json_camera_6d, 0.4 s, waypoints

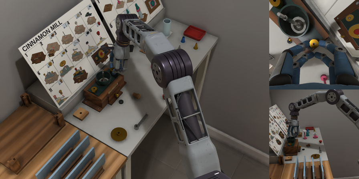R -81 -93 1542, -20 69 69, -28 -72 63, 22, tips 18 -19 147, 18 19 146, -18 7 142, -18 -7 143. Camera 1194, 1 -66 -75
{"arm": {"position": [-0.081, -0.093, 1.542], "rotation": [-0.938, 0.066, -0.341, -0.282, -0.720, 0.634], "gripper": 0.022, "thumb": [0.018, -0.019, 0.147], "index": [0.018, 0.019, 0.146], "middle": [-0.018, 0.007, 0.142], "ring": [-0.018, -0.007, 0.143]}}

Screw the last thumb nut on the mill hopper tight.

{"arm": {"position": [-0.093, -0.102, 1.551], "rotation": [-0.322, 0.557, -0.765, -0.944, -0.248, 0.216], "gripper": 0.028, "thumb": [0.018, -0.022, 0.147], "index": [0.018, 0.023, 0.146], "middle": [-0.018, 0.011, 0.143], "ring": [-0.018, -0.011, 0.143]}}
